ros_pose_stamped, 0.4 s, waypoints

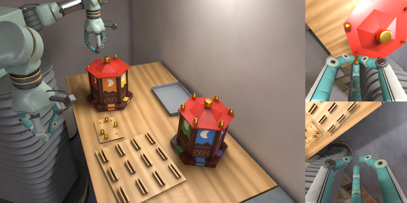R 480 -296 281, 0 0 -100, -40 -92 0, 17, tips 0 -17 146, 14 8 147, -14 9 146. L 331 282 240, 0 0 -100, 68 -74 0, 10, tips 0 13 145, 11 -6 145, -12 -7 145. Base. Camera 849 -642 713, -20 78 -60, 96 28 4
right_pose: {position: {x: 0.4797, y: -0.2958, z: 0.2806}, orientation: {x: 0.979, y: -0.202, z: -0.001, w: 0.002}}
right_gripper: {position: 0.0170}
right_thumb: {thumb_x: 0.0000, thumb_y: -0.0166, thumb_z: 0.1464}
right_index: {index_x: 0.0142, index_y: 0.0083, index_z: 0.1466}
right_middle: {middle_x: -0.0140, middle_y: 0.0086, middle_z: 0.1463}
left_pose: {position: {x: 0.3315, y: 0.2815, z: 0.2404}, orientation: {x: 0.932, y: 0.363, z: -0.001, w: 0.000}}
left_gripper: {position: 0.0102}
left_thumb: {thumb_x: 0.0000, thumb_y: 0.0128, thumb_z: 0.1448}
left_index: {index_x: 0.0112, index_y: -0.0061, index_z: 0.1451}
left_middle: {middle_x: -0.0118, middle_y: -0.0070, middle_z: 0.1449}
base: {forward: 0.0000, left: 0.0000, turn_left: 0.000}

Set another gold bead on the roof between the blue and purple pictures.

right_pose: {position: {x: 0.4803, y: -0.2965, z: 0.2800}, orientation: {x: 0.979, y: -0.202, z: -0.001, w: 0.001}}
right_gripper: {position: 0.0168}
right_thumb: {thumb_x: 0.0000, thumb_y: -0.0165, thumb_z: 0.1464}
right_index: {index_x: 0.0141, index_y: 0.0083, index_z: 0.1466}
right_middle: {middle_x: -0.0138, middle_y: 0.0086, middle_z: 0.1463}
left_pose: {position: {x: 0.3319, y: 0.2817, z: 0.2315}, orientation: {x: 0.932, y: 0.362, z: -0.001, w: -0.003}}
left_gripper: {position: 0.0135}
left_thumb: {thumb_x: 0.0000, thumb_y: -0.0090, thumb_z: 0.1318}
left_index: {index_x: -0.0162, index_y: 0.0091, index_z: 0.1236}
left_middle: {middle_x: 0.0157, middle_y: 0.0086, middle_z: 0.1234}
